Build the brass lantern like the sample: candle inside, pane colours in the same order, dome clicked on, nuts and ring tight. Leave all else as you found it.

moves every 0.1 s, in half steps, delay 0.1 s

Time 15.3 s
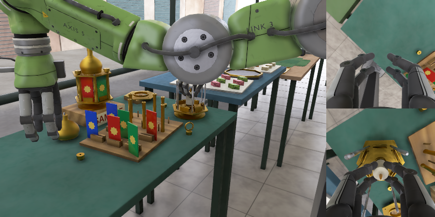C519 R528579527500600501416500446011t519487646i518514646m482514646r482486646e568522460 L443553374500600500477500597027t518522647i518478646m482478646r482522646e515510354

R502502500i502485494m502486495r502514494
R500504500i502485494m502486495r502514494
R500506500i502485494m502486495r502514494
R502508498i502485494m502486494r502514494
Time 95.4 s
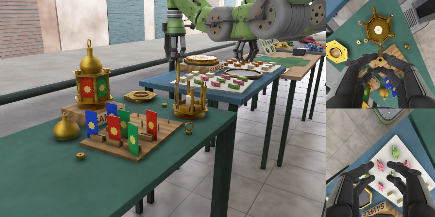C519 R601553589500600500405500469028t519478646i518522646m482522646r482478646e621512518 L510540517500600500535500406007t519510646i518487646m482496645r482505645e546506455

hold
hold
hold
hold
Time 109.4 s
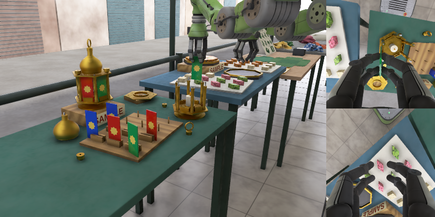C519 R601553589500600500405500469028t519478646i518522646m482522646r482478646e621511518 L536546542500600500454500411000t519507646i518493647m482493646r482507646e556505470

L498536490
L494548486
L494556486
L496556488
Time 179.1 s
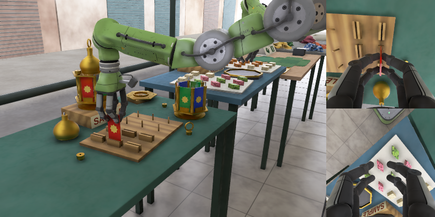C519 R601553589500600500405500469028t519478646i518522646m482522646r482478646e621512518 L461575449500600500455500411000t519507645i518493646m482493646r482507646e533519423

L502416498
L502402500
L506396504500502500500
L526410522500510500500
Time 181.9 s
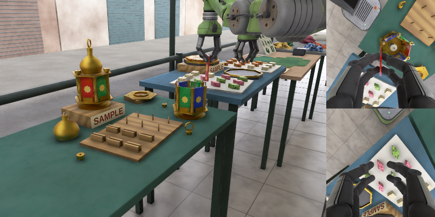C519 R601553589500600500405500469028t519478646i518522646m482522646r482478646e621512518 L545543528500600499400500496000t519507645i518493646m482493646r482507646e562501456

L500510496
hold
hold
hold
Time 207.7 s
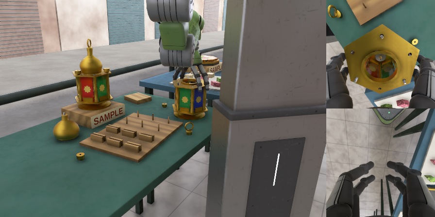C519 R655553563500600500410500543028t519478646i518522646m482522646r482478646e620513499 L528570527500600500444500583126t519587637i518415639m482414639r482586638e511524454

L498466496m500498499r500502499
L498456498
L500454498
L500458498
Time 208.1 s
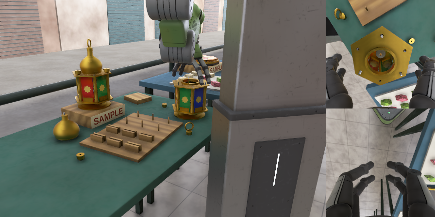C519 R655553563500600500410500543028t519478646i518522646m482522646r482478646e620513499 L528563527500600500444500583126t519591635i518409635m482410636r482591635e511522454

L500466498m500499500
L498478498
L498490498
hold
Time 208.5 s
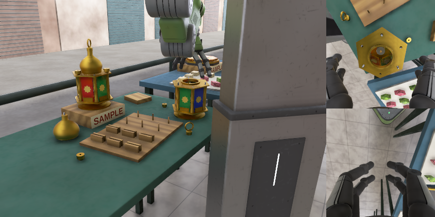C519 R655553563500600500410500543028t519478646i518522646m482522646r482478646e620513499 L528557527500600500444500583126t519591635i518409635m482409636r482591635e511517455

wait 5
Lm500501500
Lt500497502i500503502m500503502r500497502
Lt500492506i500508506m500509506r500492506
Lt500486509i500514509m500513509r500486509
Lt500486509i500514509m500514509r500486509
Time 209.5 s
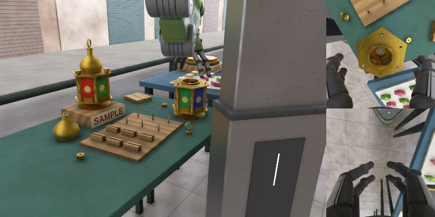C519 R655553563500600500410500543028t519478646i518522646m482522646r482478646e620513499 L528557527500600500444500583126t519586639i518413639m482414639r482587639e511517455

hold
Lm500506503
hold
Lr500499501
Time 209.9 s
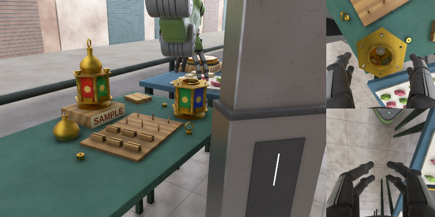C519 R655553563500600500410500543028t519478646i518522646m482522646r482478646e620513499 L528557527500600500444500583126t519574647i518425646m482425646r482575646e511517455

L498500498t500497500i500505501m500504501r500495501
L498502498t500491500i500510500m500509500r500490500
L498504498t500489500i500512500m500512500r500488500
L498506498t500490500i500511500m500511500r500489500
L500506498t500492500i500511500m500511500r500489500
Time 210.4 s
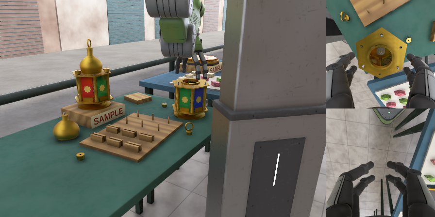C519 R655553563500600500410500543028t519478646i518522646m482522646r482478646e620513499 L528557527500600500444500583114t519566647i518435647m482434647r482565647e511518455

L500506498t500494500i500512500m500511500r500488500
L500504498t500495500i500511500m500511500r500489500
L498504496t500494500i500511500m500511500r500489500
L498506496t500493500i500512500m500511500r500488500
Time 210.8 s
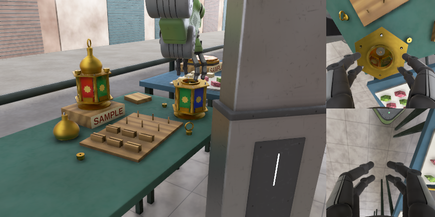C519 R655553563500600500410500543028t519478646i518522646m482522646r482478646e620513499 L528559527500600500444500583092t519557647i518448647m482448647r482552647e511518455

L498506498t500492500i500512500m500511500r500488500
L498504498t500492500i500512500m500512500r500488500
Lt500491500i500510500m500512500r500490500
L500500498t500491500i500505500m500505500r500495500
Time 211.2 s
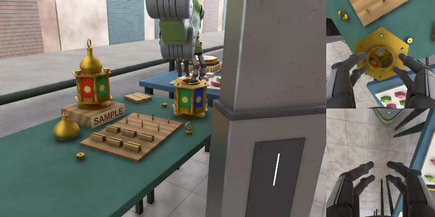C519 R655553563500600500410500543028t519478646i518522646m482522646r482478646e620513499 L528560527500600500444500583069t519547647i518462647m482460647r482538647e511519455

Lt500491500i500504500m500505500r500496500
Lt500489500
Lt500496499i500510498m500510498r500490498
L498502498t500498500i500501500m500501500r500499500
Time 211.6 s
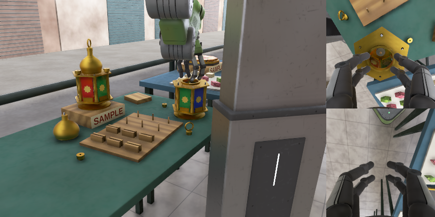C519 R655553563500600500410500543028t519478646i518522646m482522646r482478646e620513499 L528560527500600500444500583052t519536647i518468647m482468647r482532647e511519455

L498506498t500498500
L498510498t500497500
L500514498
L500514498
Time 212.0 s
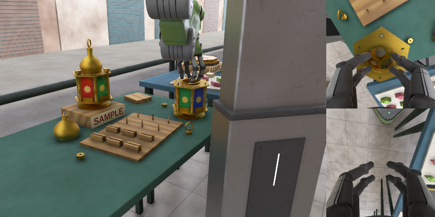C519 R655553563500600500410500543028t519478646i518522646m482522646r482478646e620513499 L528561527500600500444500583046t519532647i518470647m482470647r482530647e511520455

L498516496
L498512496
hold
hold
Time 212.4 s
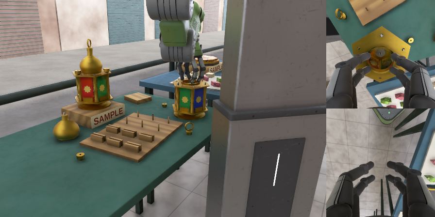C519 R655553563500600500410500543028t519478646i518522646m482522646r482478646e620513499 L528562527500600501444500583046t519531647i518469646m482469647r482530646e511521455

L498488498r500501500
L498478496
L498474498
L498478496
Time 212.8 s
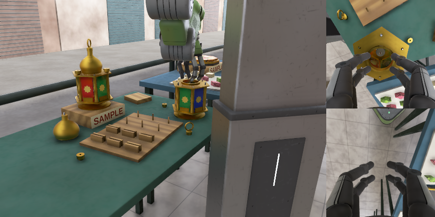C519 R655553564500600500410500543028t519478646i518522646m482522646r482478646e620513499 L528560527500600500444500583046t519531647i518469647m482469647r482531647e511520455

L498482496e500482500
Re500500500 L500488496e500482500
Re500504500 Le500488500
hold
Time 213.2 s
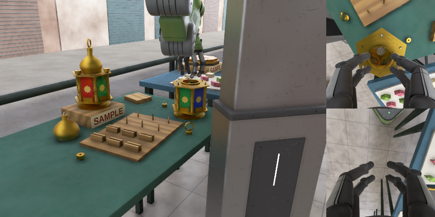C519 R655552563500600500410500543028t519478646i518522646m482522646r482478646e620513499 L528556527500600500444500583046t519531647i518469647m482469647r482531646e511516455

L498500500
hold
hold
hold
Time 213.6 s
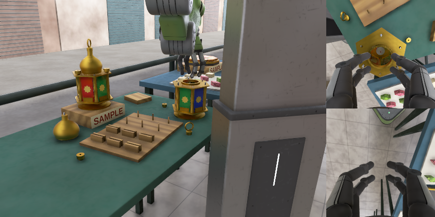C519 R655553563500600500410500543028t519478646i518522646m482522646r482478646e621513499 L528557527500600500444500583046t519531647i518469647m482469647r482531646e511516455

R476500504502494500500t500504500i500495500m500495500r500505500 L478496502500488500500t500495500i500505500m500506500r500495500
R452502512502486498500 L458494510500474500500
R438504516504472498500t500504500i500495500 L448494514502454498500t500495500i500505500r500495500
R434502516506460498500i500497499m500497499r500503499 L448496512502440498500i500504499m500504499
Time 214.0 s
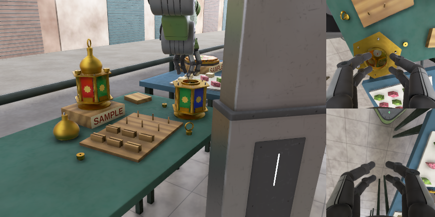C519 R649553565501600501407501536021t519481646i518518646m482518646r482482646e619514498 L522556529500600500434500575038t519527647i518473647m482473647r482528646e511516455

R432502516508456498500t500507497i500489496m500490496r500510496 L450494512502434500500t500492498i500512497m500512497r500489497
R432502516510454500500t500502499i500497499m500497499r500503499 L452494512502432500500t500499500i500501500m500501500r500499500
R434504516508454500500t500506498i500490497m500491497r500509497 L454494512502432500500m500498501
R436504514508454500500t500497502i500505502m500504502r500495502 L454496514502432500500
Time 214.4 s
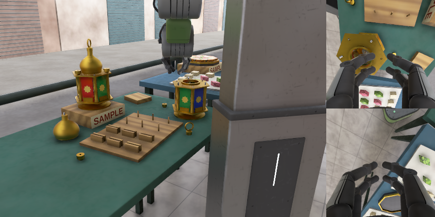C519 R635554569501600507400501504010t519486645i518512644m482512644r482488644e614517496 L512555532501600502406500535027t519522646i518479646m482479646r482522645e511518457

R434504514508454502500t500502500i500497500m500497500r500503500 L454498516502434500500
R434506512508454504500t500496502i500507503m500506503r500494503 L454500518502434500500t500501500
R434506510508454504500 L454502518502432502500
R432504508508454504500 L456504518502432502500
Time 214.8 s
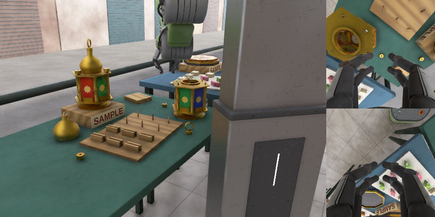C519 R620555573497599512404500470012t519485646i518513646m482513646r482487646e611519494 L502555536500600504401500486033t519525646i518475647m482476647r482525646e510520461

R432504504508454504500 L454506520502434502500
R434506500508452506500i500501500m500501500 L454508520502434502500
R434508498508452506500 L454510522502432502500
R434508494506454506500 L454512522502432502500
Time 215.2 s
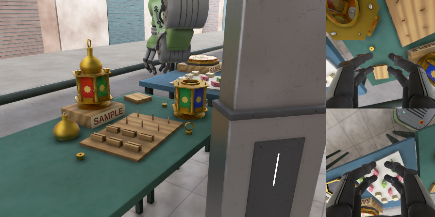C519 R606557574489598515421500439017t519483647i518516647m482516647r482484647e608520492 L492557540497600504420500440033t519525646i518475647m482475647r482525646e508524467

R434508490506454506500e492492486 L452514524502434502500
R434508484506454508500 L452514524502434504500
R436508478504454508500 L452516524502432504500
R438510474504454508500 L452516524502432502500
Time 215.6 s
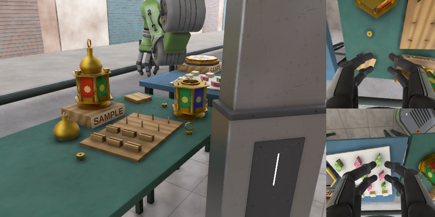C519 R591559572480597513446500416017t519483647i518517647m482516647r482484647e607520489 L482560546493600502458500409033t519525646i518475647m482475647r482525646e505527474

R442512470504454508500 L448516524502432502500
R446512466504454508500 L448518524500432504500
R446510462502454510500 L448522522500432504500
R448510458500454510500 L446524520500434504500
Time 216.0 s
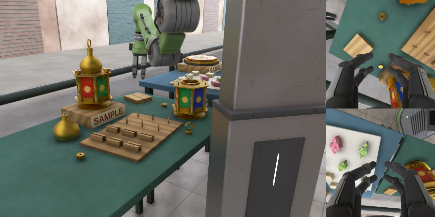C519 R579561565471595507477501403017t519483647i518517647m482516647r482484647e606520486 L471564551491600499508499400033t519525646i518475647m482475647r482525646e500530483

R450510456500454510500 L448526518500434504500
R450512456500454508500 L448530514500432504500
R450514456500454508500 L450536510500432502500
R450516458498454508500 L452540506500434502500
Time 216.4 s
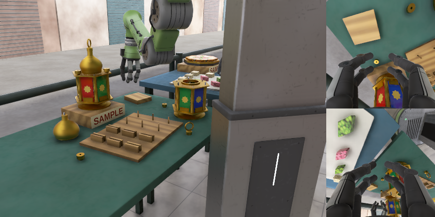C519 R567564556465594496511500401017t519483647i518517647m482516647r482484647e605521484 L459571555491599493554499416033t519525646i518475647m482475647r482525646e495530490

R452522460496454510500 L454548500500450502500
R454528462496454510500 L458554492502470502500
R458540466498458508500 L464554488502486502500
R462550470498464506500 L472548486
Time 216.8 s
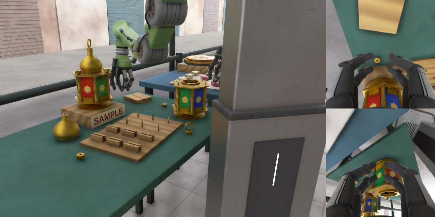C519 R557569547463591482544500410017t519483647i518517647m482516647r482484647e604521485 L449582555493599490578499437034t519525646i518475647m482475647r482525646e490528493

R466562474498478504500 L478538488
R470566476 L486526492
R476562480 L492514494
R482552486e498530494 L496508496
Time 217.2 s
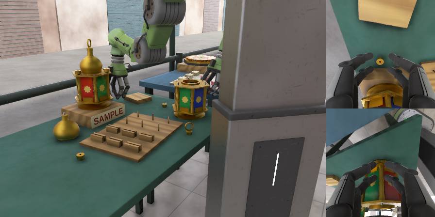C519 R550583542464590475556499417017t519483647i518517647m482516647r482484647e602524486 L445589553493599490578500438034t519525646i518475647m482475647r482525646e488529492

R488538490
R492526492 L502500498
R496514496
R500510494
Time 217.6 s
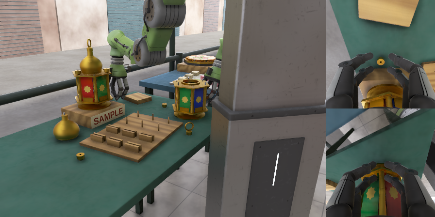C519 R547590540464590476555500417017t519483647i518517647m482516647r482484647e602529485 L444590553493599491578500438034t519525646i518475647m482475647r482525646e488531492

R500502498
hold
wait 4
R504500498 L504496498
hold
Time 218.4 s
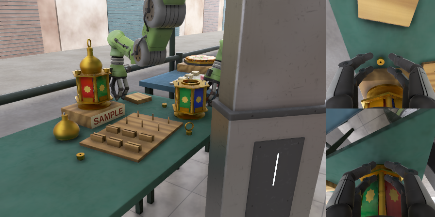C519 R547591540464590476555500417017t519483647i518517647m482516647r482484647e602530485 L444590553493599491578500438034t519525646i518475647m482475647r482525646e488531492

hold
R502498500
hold
hold
hold
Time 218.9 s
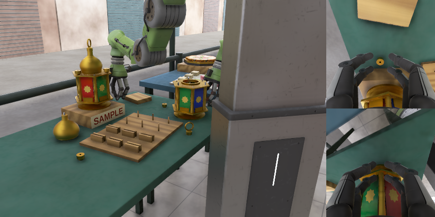C519 R547591540464590476555500417017t519483647i518517647m482516647r482484647e602530485 L445590553493599491578500438034t519525646i518475647m482475647r482525646e488531491

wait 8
L498512500500484500500
L496528500500472500500
L498534500500480500500
L500528500
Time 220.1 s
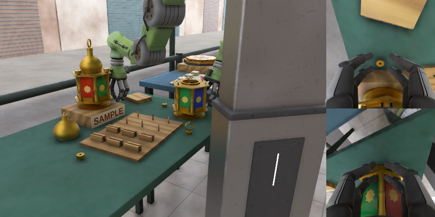C519 R547591540464590476555500417017t519483647i518517647m482516647r482484647e602530485 L444593553494599490584500446034t519525646i518475647m482475647r482525646e487530492

L502520498500498500500
L502512498
hold
hold
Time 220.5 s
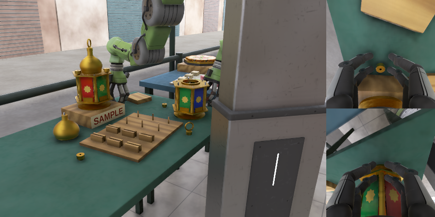C519 R547591540464590476555500417017t519483647i518517647m482516647r482484647e602530485 L444598553494599489586499449034t519525646i518475647m482475647r482525646e487530493

hold
Lm500510501r500491502
hold
Lm500511500r500490501
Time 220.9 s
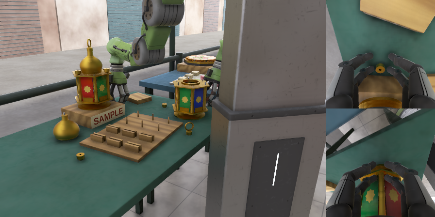C519 R547591540464590476555500417017t519483647i518517647m482516647r482484647e602530485 L444598553494599489586500449034t519525646i518475647m482479648r482522648e487530493

Lm500512498r500488498
Lm500514497r500485497
Lm500514497
hold
Lm500514496
hold
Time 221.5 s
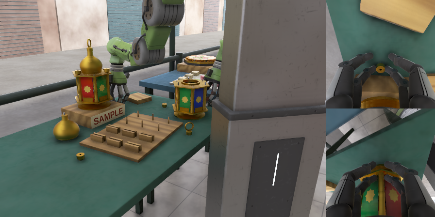C519 R547591540464590476555500417017t519483647i518517647m482516647r482484647e602530485 L444598553494599489586500449033t519525646i518475647m482484650r482517650e487530493

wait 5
R500502498502500496500
R500508498508500488500
R500514498508500488500
R500516498
R502516498502500498500
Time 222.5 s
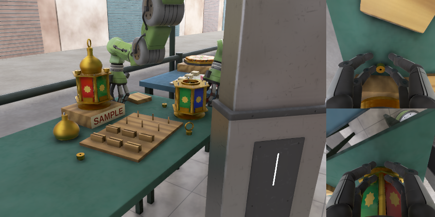C519 R547593540469593479555500417017t519483647i518517647m482517646r482484646e602530484 L444598553494599489586500449033t519525646i518475647m482484650r482517650e487530493

R502516496
Rr500498501
Rm500499501
hold
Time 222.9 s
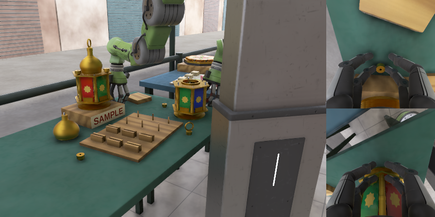C519 R547593540469593480555501417017t519483647i518517647m482517646r482485646e601531485 L444598553494599489586500449033t519525646i518475647m482484650r482517650e487530493

R502516496 L500486500
Rr500497502 L502462500
Rm500498502 L512436506
R502512496r500496502 L528420512
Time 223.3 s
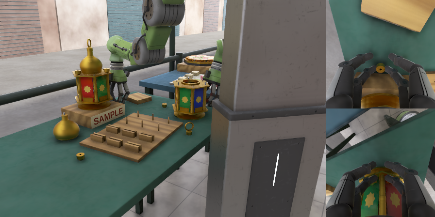C519 R547593540469593480555500417017t519483647i518517647m482518646r482485646e601531485 L444595553494599489586500449033t519525646i518475647m482484650r482517650e487530493

L546414516
R502512496 L558410516
L566420510500508500500
Rr500496502 L572436498500522500500
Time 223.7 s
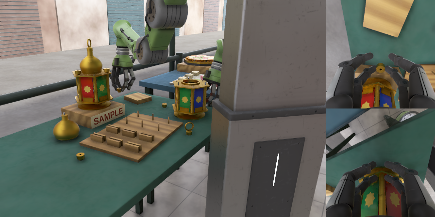C519 R547593540469593479555500417017t519483647i518517647m482517646r482484646e601531485 L453577556494599490586500449034t519525646i518475647m482484650r482517650e490529494

L578450486498532500500
R502510498 L584460472498542498500
Rr500495501 L592468460498550498500
L598474452498556500500
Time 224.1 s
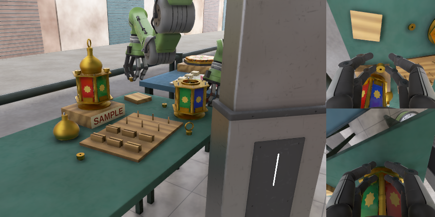C519 R547593540469593479555500417017t519483647i518517647m482516647r482484647e601531485 L469566553491599492573501432034t519525646i518475647m482484650r482517650e498529489

L602476448498558500500
L602476446498560498500
R500512498 L602476446498560498500
L600476446498560500500
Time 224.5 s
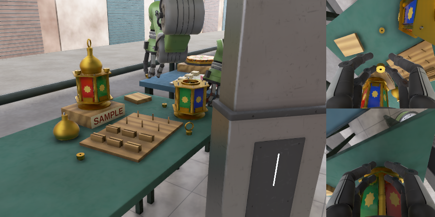C519 R547593540469593479555500417017t519483647i518517647m482516647r482481647e601531485 L490560543488599496539501408034t519525646i518475647m482484650r482517650e507525474

Rr500500501 L598478446498560500500
L598480446498560498500
L598482448498562498500
Rr500501500 L598488452498562498500
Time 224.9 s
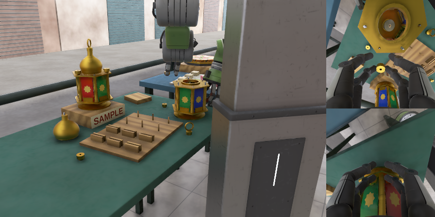C519 R547593540469593480555500417017t519483647i518517647m482516647r482481647e601530485 L511556532487599501496501400034t519525646i518475647m482484650r482517650e511522460

L598494454498560498500
Rr500502500 L592498458498556498500
L584502464498550498500
L572506472498534498500
